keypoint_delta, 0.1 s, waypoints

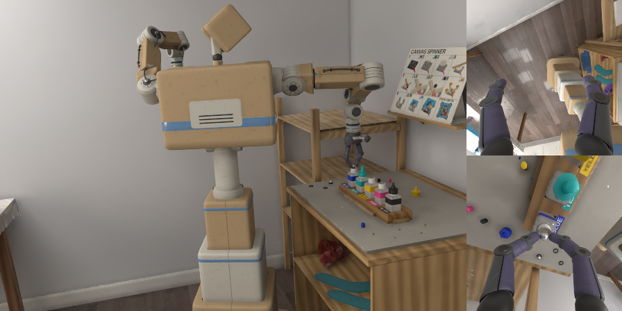R 486 537 1808, 0 100 0, -85 0 -53, 15, tips 0 -16 146, 0 15 147. L -283 228 2147, 0 100 0, 99 0 -14, 126, tips 0 75 146, 0 -74 147. Base. Camera 679, -2 24 97, 100 8 0

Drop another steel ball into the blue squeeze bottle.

R506495509505499505495499495t500497500i500504500 L500500500500500500500500500 B500500500
